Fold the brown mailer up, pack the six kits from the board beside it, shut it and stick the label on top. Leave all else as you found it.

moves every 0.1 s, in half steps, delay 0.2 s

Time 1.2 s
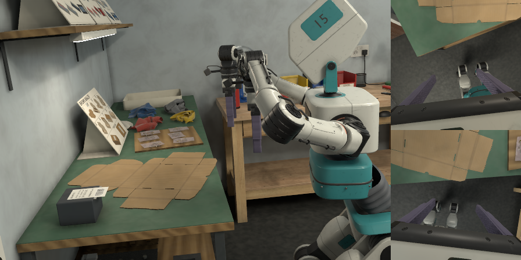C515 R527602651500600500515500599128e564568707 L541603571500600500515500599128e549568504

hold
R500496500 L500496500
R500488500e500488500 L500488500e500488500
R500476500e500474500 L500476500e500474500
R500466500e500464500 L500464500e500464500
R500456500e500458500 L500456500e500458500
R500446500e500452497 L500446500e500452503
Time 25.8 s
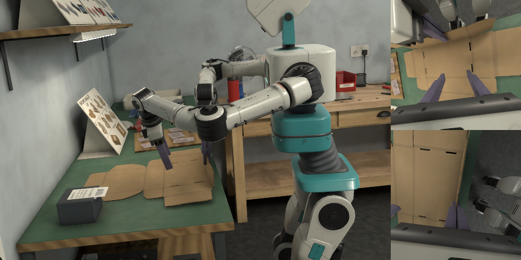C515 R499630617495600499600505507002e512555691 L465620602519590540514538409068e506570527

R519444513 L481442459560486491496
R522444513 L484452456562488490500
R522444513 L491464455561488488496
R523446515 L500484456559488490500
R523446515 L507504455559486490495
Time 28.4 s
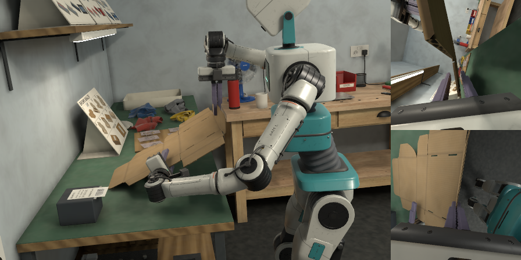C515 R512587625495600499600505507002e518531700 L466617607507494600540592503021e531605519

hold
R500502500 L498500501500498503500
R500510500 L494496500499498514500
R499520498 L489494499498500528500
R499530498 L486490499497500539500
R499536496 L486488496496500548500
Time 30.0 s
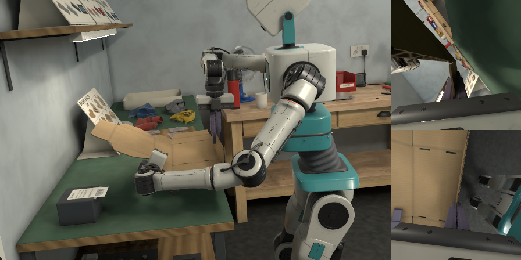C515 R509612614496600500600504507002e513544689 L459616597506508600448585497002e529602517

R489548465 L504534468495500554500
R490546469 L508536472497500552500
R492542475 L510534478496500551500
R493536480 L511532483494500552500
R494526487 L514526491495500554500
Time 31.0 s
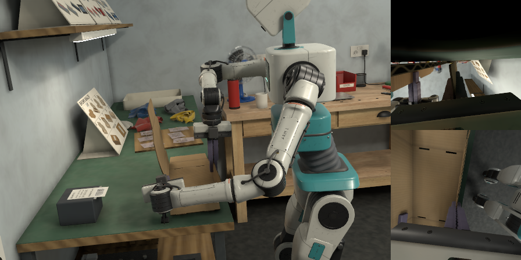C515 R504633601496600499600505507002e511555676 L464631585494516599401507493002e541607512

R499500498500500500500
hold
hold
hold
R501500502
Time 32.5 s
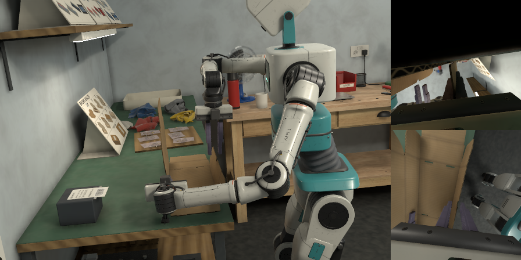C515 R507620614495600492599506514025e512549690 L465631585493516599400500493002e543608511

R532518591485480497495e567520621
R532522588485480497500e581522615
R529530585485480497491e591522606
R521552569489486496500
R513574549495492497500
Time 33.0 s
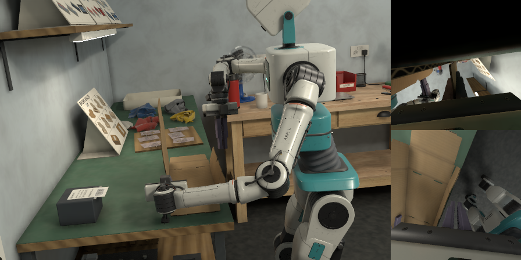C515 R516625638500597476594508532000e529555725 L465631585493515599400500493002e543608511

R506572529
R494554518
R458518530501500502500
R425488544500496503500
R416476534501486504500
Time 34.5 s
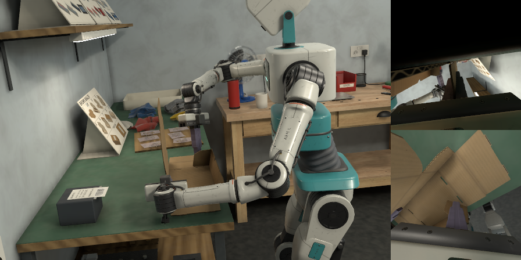C515 R491633637503596473567518572000e527560721 L465631585493516599400500493002e543608512

R540510469500478506500
R527508483498486504500
R505502496498498501500
R474494522500516494500
R450486547501530489500
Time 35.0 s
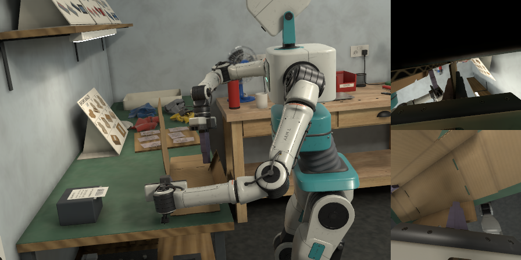C515 R499635629502596473551523583000e524561717 L465631585493516599400500493002e543608512

R456488568501536489500
R467496579498536491500
R449504574487524500500
R423508564476512509500
R411512559471508512500
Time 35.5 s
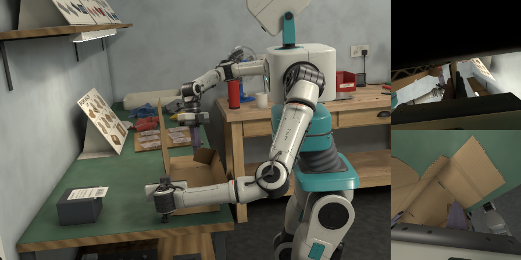C515 R489633644501596470573519565000e529560724 L465631585493516599400500493002e543608512

R408510559470506514500
R407510557472506516500
R405508551472506516500
R401506525481506511500
R406504490491504505500e446510441
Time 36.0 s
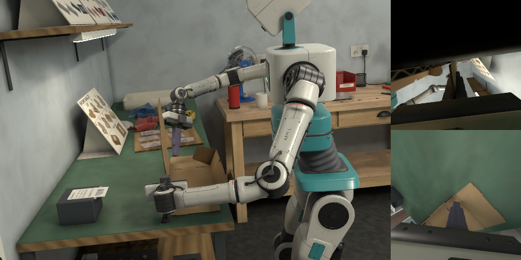C515 R464635661488583446574544551000e538568732 L465631585493515599400500493002e543608511

R440502441497500503500
R478500414
R497500437
hold
hold
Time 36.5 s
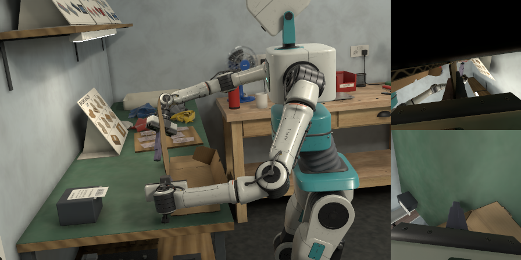C515 R448636651484578440573550547000e528572720 L465631585493516599400501493002e543608512

hold
R537502503512496511500
R575502508521492522500
R586498506522488526500
R574500492526484525500
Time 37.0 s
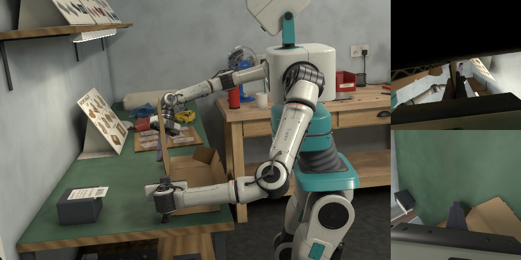C515 R453636650480581445569552551000e530571722 L465631585493516599400501493002e543608511

R562502474532480523500
R550502460535478520500
R537502451534476516500
R521500441533474511500
R507500434533470509500
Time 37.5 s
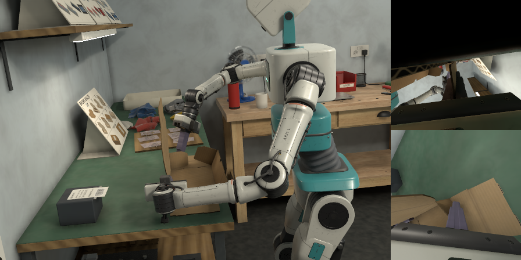C515 R471636645468588465546547575000e535564731 L465631585495516599400500495002e542608512

R494500440531466506500
R480500449529466504500
R464500454527466501500
R461498462523470499500
R475498479512484498500
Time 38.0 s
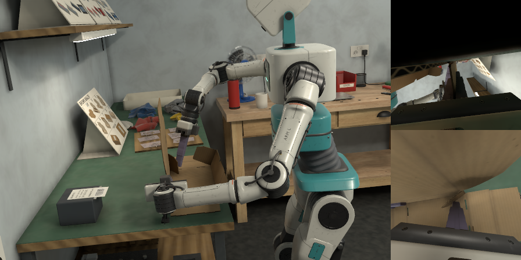C515 R470636630470594483518523596000e520560712 L465631585493515599400501493002e543608512

R500500503497502500500
R530500532478524502500e528506565
R547502562466540500500e557512612
R534502578459546495500
R514500582461534488500
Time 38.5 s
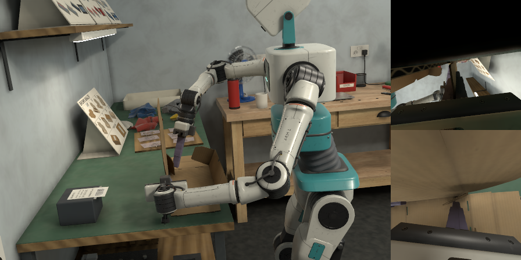C515 R470636631470594482519525595000e518558707 L464631585492515598400500492002e543608511

R511500585476498481500
R512498586488468479500
R509494586492466484500
R509494589495478488500
R506496591
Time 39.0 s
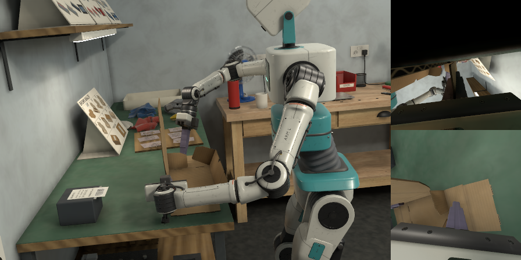C515 R474635654483591461529542586000e536561732 L465631585493515599400500493002e543608511

R505498593
R502498592
R501498580
R500498544
R500500513
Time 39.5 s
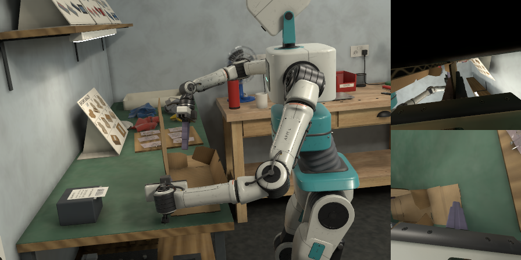C515 R476634679488590459525543587000e548561741 L465631585493516599400500493002e543608512

hold
hold
R500512500 L500484500501500502500
R499524498500498500500 L500464500503500500500
R500530500 L499448498
R500526497e495502497 L499452498504500502500
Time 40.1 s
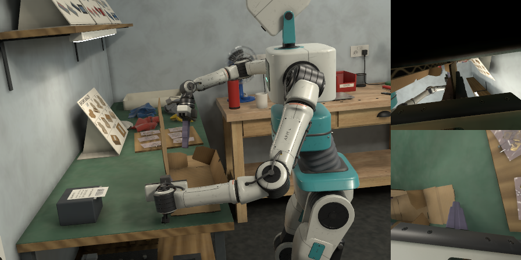C515 R476635682488591459525542587000e550561742 L465631585493515599400501493002e543608511

R500516482 L499470498
R501504470
R504498476
R500490484 L501502504
R500482487498504501500 L502512509
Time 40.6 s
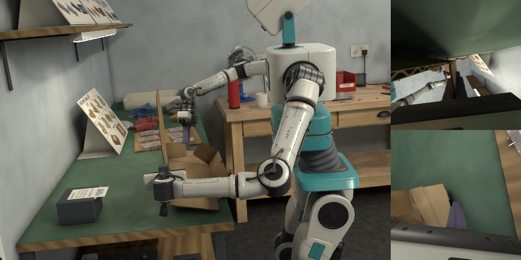C515 R476641680489591460524542587000e549562741 L464622584493514599400501493002e544606508

R501472486498510501530 L502526509503500500500
R507464489500520500500 L503532510
R515460496502534499540 L505532512503502500500
R525454495505552496540 L503530510500502500500
R537452488508566494540 L505528509
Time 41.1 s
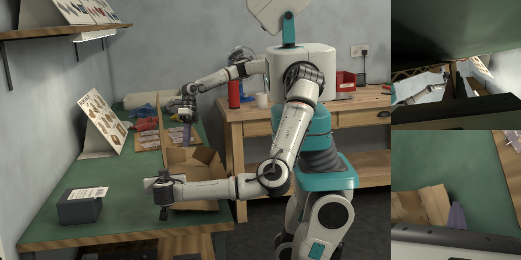C515 R477635678486591462531541586000e550560742 L464626584492516598400500492002e543606509

R545452470511572488540 L504520507
R550454453511572485540
R547460432510570487540e434470462
R543468414505568488531e413472443
R534486404502564493500e403482425 Le503504503
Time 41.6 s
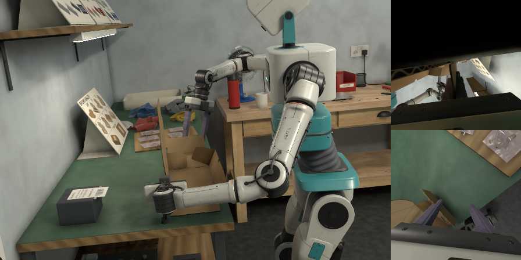C515 R487623672475595482577531556094e551554743 L464631585493516599400501492002e543608512

R525508399500558500500e403492409
R515524409501556504500e412504404
R505522425501552507500e428510404
R489516449500532506500e456510435
R470504470498508504500e480506467
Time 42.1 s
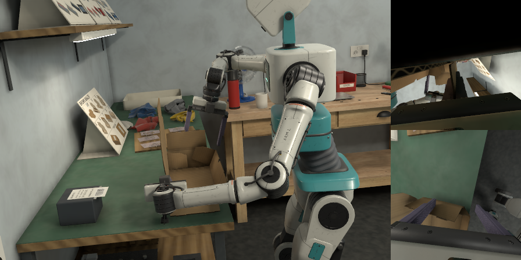C515 R495621648472596500596528502125e527550722 L464631585493515599400501493002e543608512

R458498481498492504500
R455498480498482504500
R469506476498470501500
R490510472500462497500
R500516472499464490500
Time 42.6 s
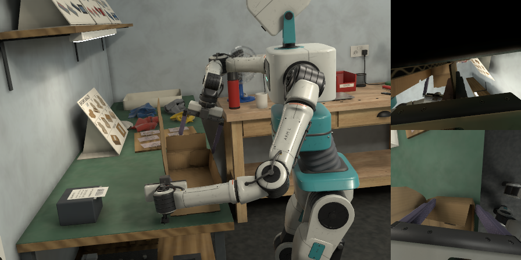C515 R488622639468595502595532494125e520551711 L464631585492516599400500492002e543608512

R502520475500470484500
R503524482503478479500
R502526490505484475500
R502524496505486475500
R503524503504482476500
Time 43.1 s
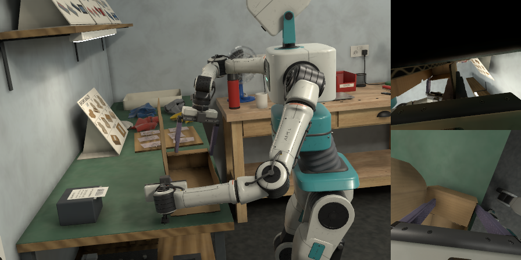C515 R487626633479598496596521521125e518553708 L464631585492516598400501492002e543608512

R506522523506460482500
R510518544507434486471
R502516543507418489500
R488514529506414492460
R469514510510410494460
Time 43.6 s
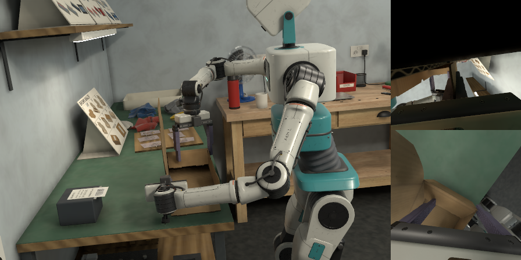C515 R488630636498600499586502552125e517555706 L464631585493515599400501493002e543608512

R460516499515412493460
R472510498510444494477
R488504502506480498500 L497504497498498501500
hold
R500502503
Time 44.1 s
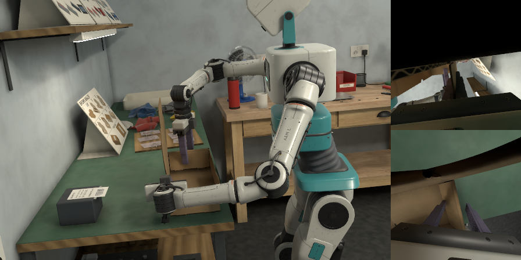C515 R481633638503600507528493596063e515556699 L465631585494515599400501493002e543608512

hold
R496506501503490500477
R482518494510454499500
R475526492516434497482
R482522500513456500500
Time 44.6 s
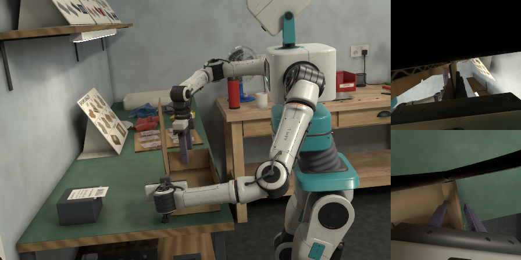C515 R480634639502600508524491597042e514556698 L465631585493515599400501493002e543608512

R492522506507486499490
R496522508502500499490
R496520508497502497490
R496520508492502496490
R497520505487502497490
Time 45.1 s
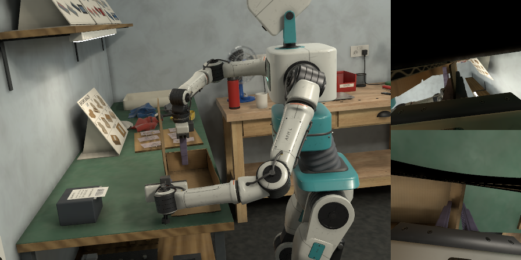C515 R477635638498599513492487599027e513556695 L464631584491515598400500491002e543608512

R497520505487502497490
R497520505490502498491
R497520505496502498492
R496520508502502499493
R497520521506502500494
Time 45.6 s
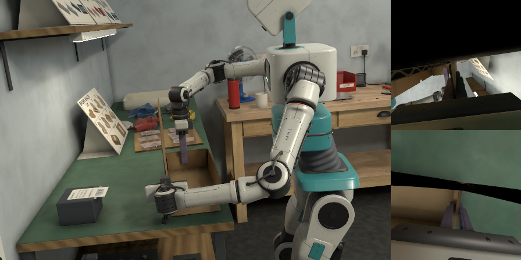C515 R477635639500600498491502600014e516558704 L464631584491515598400500491002e543608512

R496520529507502499503
R496520529
hold
R497526518
R497530518
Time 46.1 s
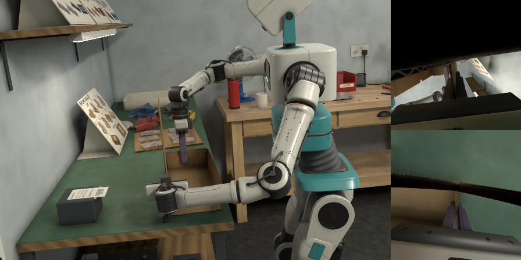C515 R477635641500600498491502600009e517558704 L464631586491515598400500491002e544609512

R497524515
R499522514
R499522514
R499520514
hold
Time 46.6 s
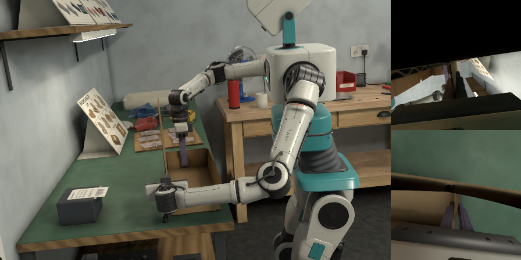C515 R476639641500600498491502600014e517560705 L464631586491515598400500491002e544609512

hold
hold
R500508500504502499505
R501498486
R506464485
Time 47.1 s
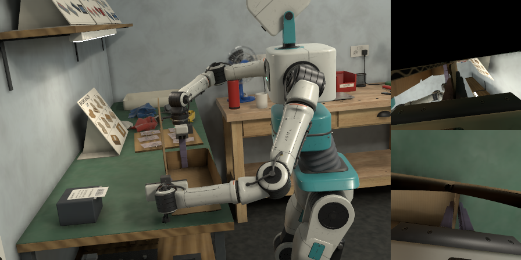C515 R476640641500600498491502600014e517560704 L464631586491515598400500491002e544609512

R508424491
R507408499e501448510
R508416501500502500496e502448506
R509450498e501470502
R506484495500500500481
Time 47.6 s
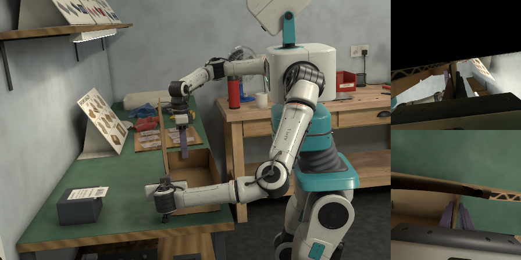C515 R478627639500600500492500600019e516553704 L464631585493515599400501493002e543608512

R500502497
R500510500
R500520500
R500524500
R499524498
